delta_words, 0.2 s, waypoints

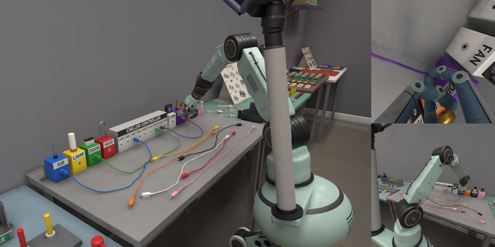R -1 489 1438, -39 88 26, -72 -47 51, 15, tips 0 28 101, 8 -5 142, -7 -5 142. Base. Camera 1354, 0 34 94, 100 -1 0

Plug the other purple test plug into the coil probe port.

R down 1 tipaway 0 close 4t500500500i486507495m512509498 B500500500
